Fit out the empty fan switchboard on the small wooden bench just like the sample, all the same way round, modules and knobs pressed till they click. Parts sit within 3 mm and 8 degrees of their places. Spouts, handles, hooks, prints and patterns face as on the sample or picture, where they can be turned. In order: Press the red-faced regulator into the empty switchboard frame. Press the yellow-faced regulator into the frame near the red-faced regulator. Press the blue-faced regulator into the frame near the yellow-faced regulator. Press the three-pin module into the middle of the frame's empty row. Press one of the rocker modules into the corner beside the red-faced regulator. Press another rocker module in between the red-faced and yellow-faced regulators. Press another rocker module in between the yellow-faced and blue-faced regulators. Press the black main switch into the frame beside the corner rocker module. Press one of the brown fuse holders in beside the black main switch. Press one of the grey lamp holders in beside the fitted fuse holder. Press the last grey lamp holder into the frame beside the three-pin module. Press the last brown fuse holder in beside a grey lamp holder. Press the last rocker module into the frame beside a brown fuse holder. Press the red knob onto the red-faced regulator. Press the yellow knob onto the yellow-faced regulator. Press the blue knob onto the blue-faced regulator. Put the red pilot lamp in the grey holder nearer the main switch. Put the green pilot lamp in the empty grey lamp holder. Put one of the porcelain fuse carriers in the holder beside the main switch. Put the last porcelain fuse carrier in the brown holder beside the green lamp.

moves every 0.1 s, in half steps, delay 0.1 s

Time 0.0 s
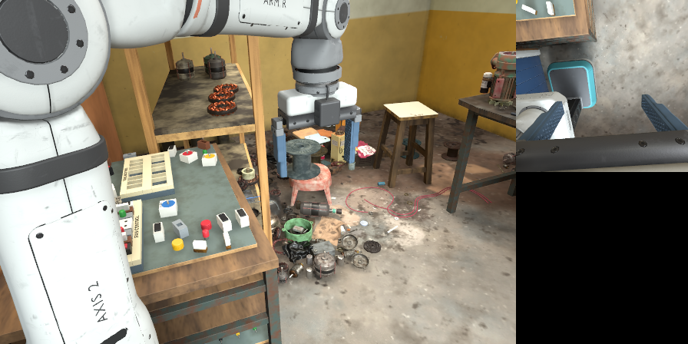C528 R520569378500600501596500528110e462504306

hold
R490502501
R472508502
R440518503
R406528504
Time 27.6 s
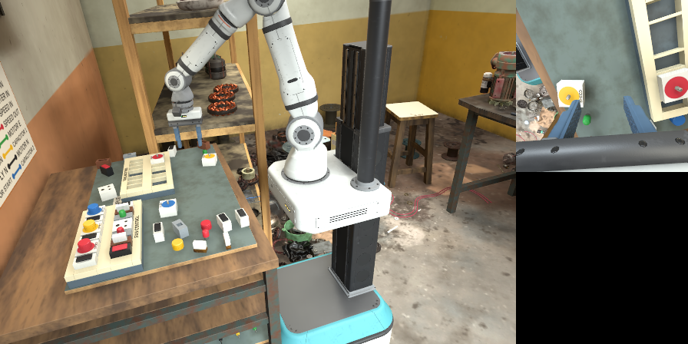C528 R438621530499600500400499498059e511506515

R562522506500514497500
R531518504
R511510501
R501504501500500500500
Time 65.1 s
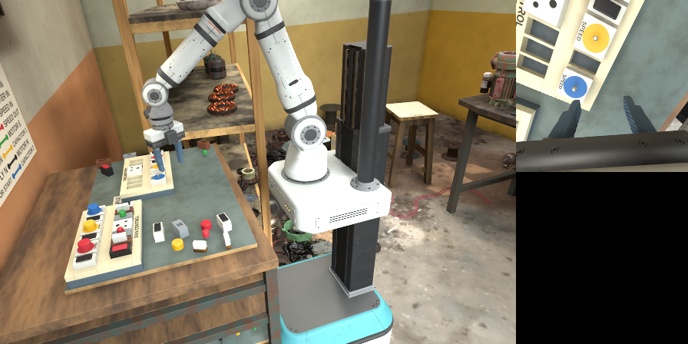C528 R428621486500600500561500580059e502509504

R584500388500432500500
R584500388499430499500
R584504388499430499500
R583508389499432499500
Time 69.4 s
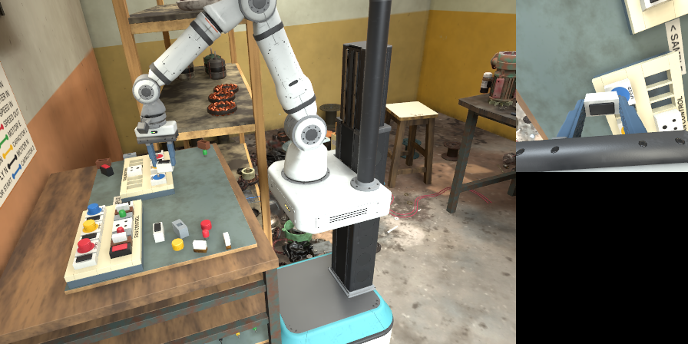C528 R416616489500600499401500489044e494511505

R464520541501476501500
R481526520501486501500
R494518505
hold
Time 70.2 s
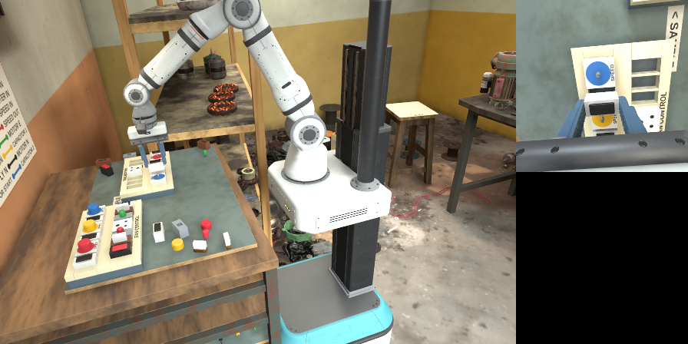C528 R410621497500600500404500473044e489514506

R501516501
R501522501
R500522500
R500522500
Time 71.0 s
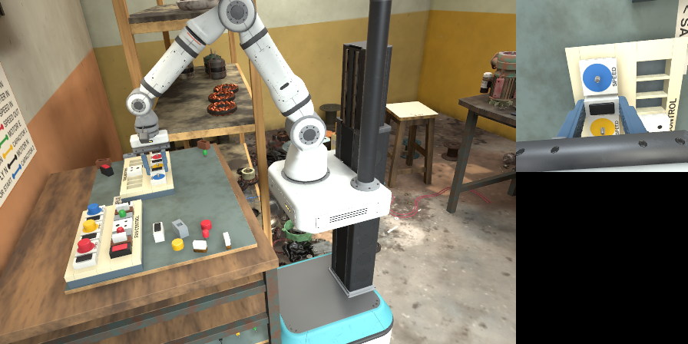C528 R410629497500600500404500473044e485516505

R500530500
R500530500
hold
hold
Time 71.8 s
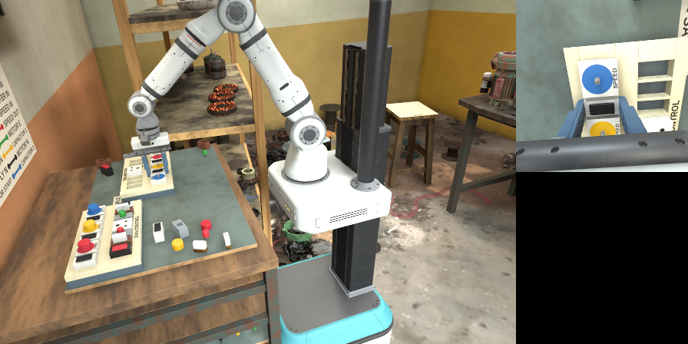C528 R410630497499600500404499473048e485516505

hold
hold
hold
R500482500500500500505
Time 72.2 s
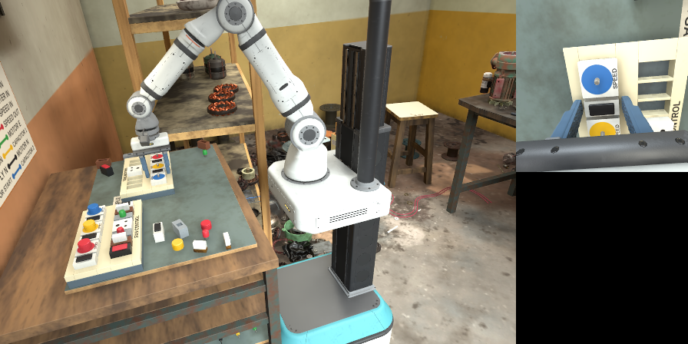C528 R410630497500600500404500473054e484516505

R496464501500502500500
R478452512500512500500
R454456523500524500500
R419474539500540500500
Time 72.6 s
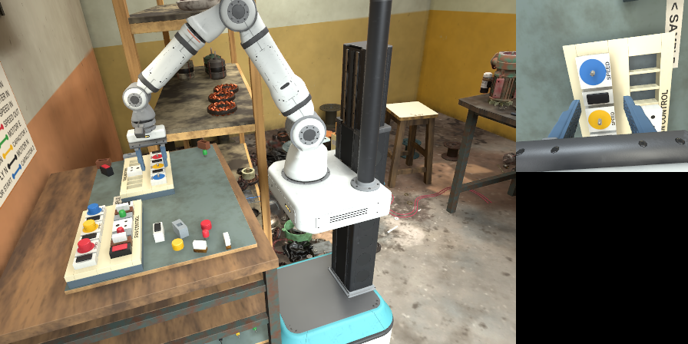C528 R405622499500600500402500481059e485516506

R394492550500552500500
R378502560500560500500
R375502562501562501500
R375502562501564501500
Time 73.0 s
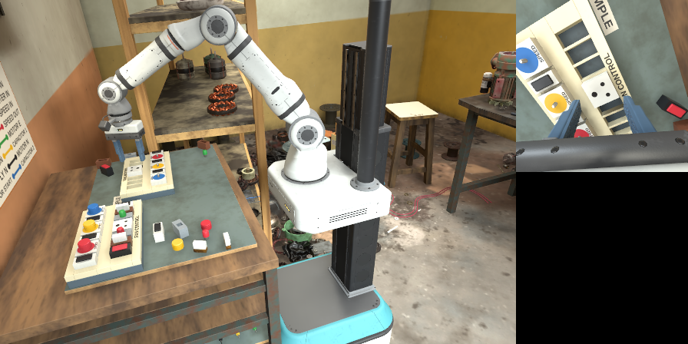C528 R381621510500600500402500522059e468527511

R376506559501562501500
R390516554501556501500
R410522544501546501500
R444520527501528501500
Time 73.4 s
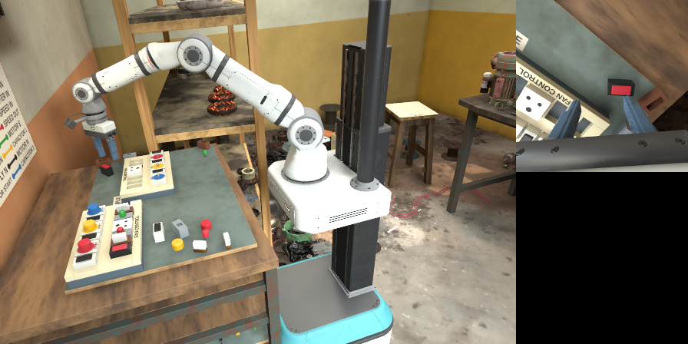C528 R359623521501600500419500558059e450546516

R471514513501514501500
R490506504
hold
hold
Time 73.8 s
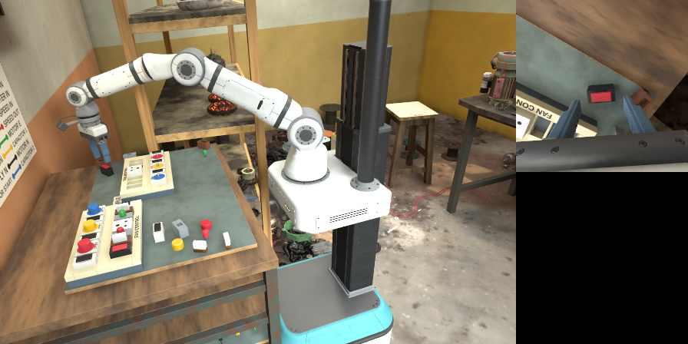C528 R355625523500600500422500563059e446551516

hold
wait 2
R503510500
R503522500
R503532500
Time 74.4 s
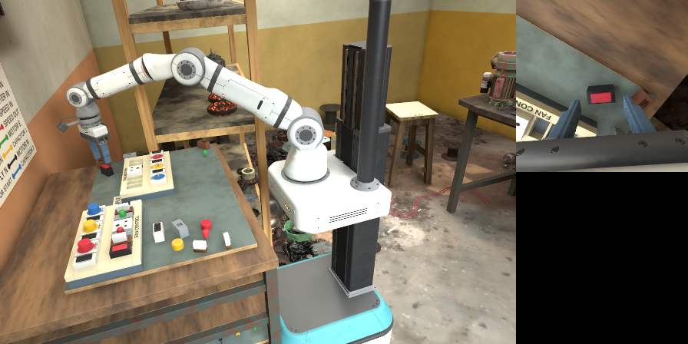C528 R355627523500600501422500563059e446551516

R503536500499500499500
R500532500
R500526500499500501476
R500514500
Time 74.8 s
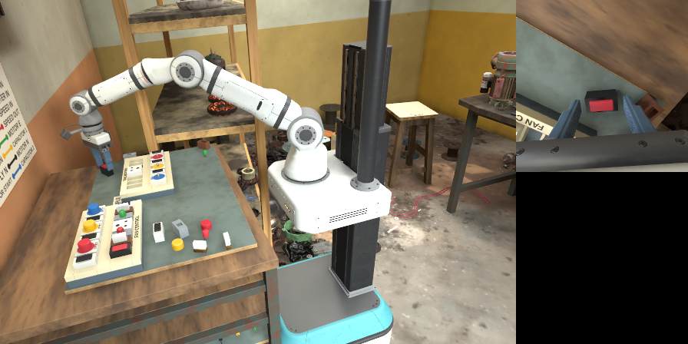C528 R355634523500600500422500563059e445553517

R503504500500500500500
hold
R500502500
hold
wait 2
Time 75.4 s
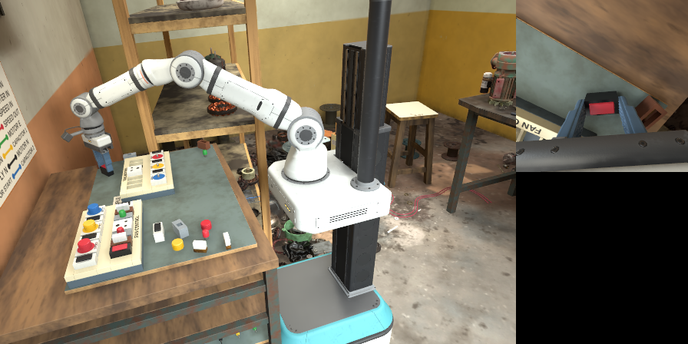C528 R355635523500600500422500563044e445553517

hold
R503484500500496500500
R510464502500488500500
R529440506500470500500
R549432509500450500500
R569450513500432500500
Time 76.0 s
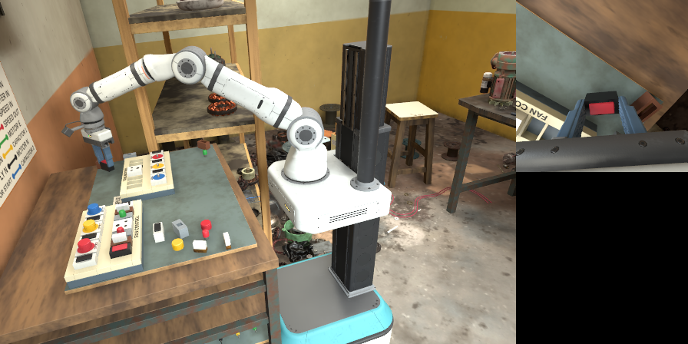C528 R359626524500600500414500551044e451544517

R580476514499420499500
R581494515499416499500
R574500513499422499500
R556506511500442500500
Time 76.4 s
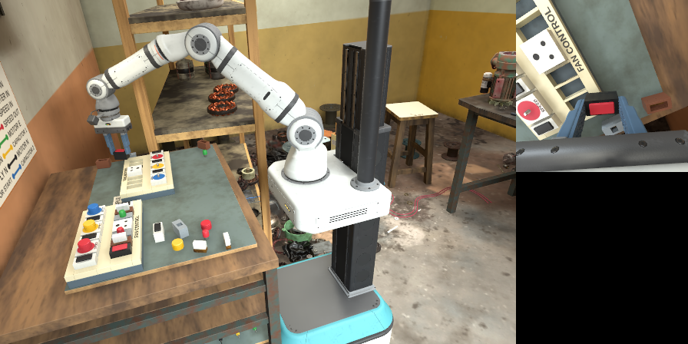C528 R375622527500600500400500497044e464531518

R536508507500462500500
R517506504501482499500
hold
hold
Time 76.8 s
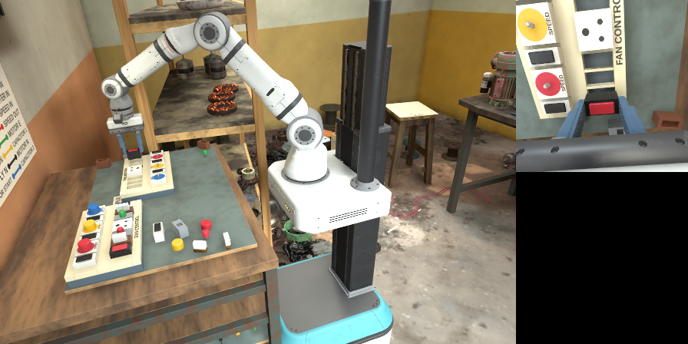C528 R382623528500600500404500474044e467528518

hold
R501508499
R500516497
R500524497
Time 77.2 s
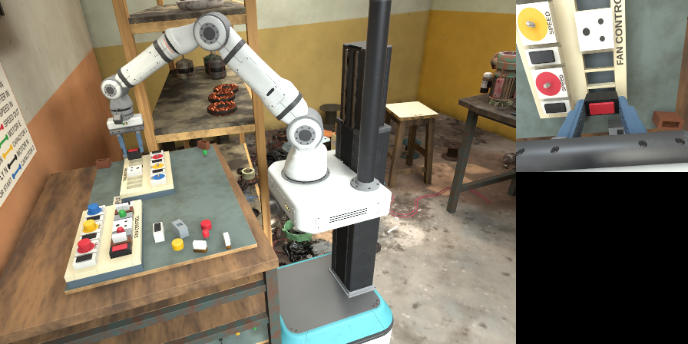C528 R382624528500600500403500474044e466528518

R500526500500498500500
R501526501
R500528500
R500528500
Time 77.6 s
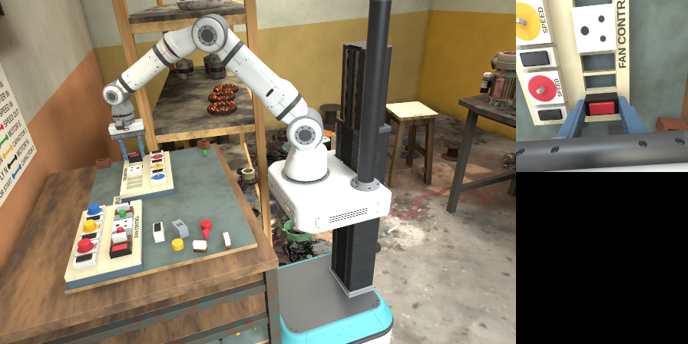C528 R382629528500600501404500473044e465530518

R500530500
R500528500
hold
hold
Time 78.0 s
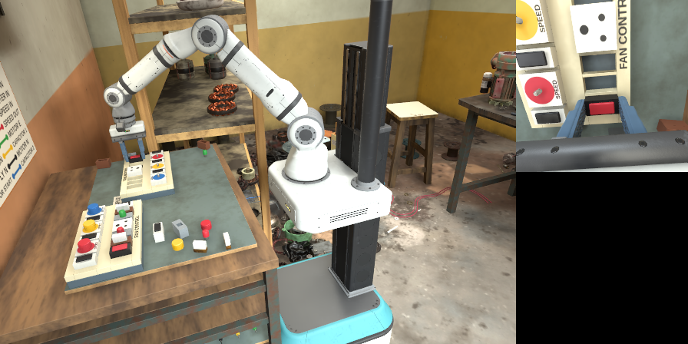C528 R382630528500600500404500473044e464530518

R500516500
R500504500499500499510
R500502500
hold
hold
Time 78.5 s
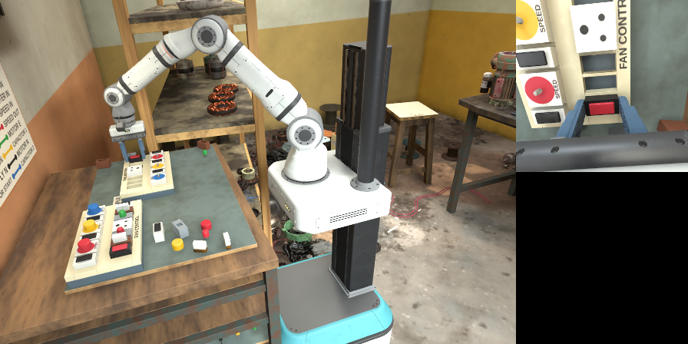C528 R382630528500600500404500473054e464530518

hold
hold
hold
R500482500500502500505
R496466501
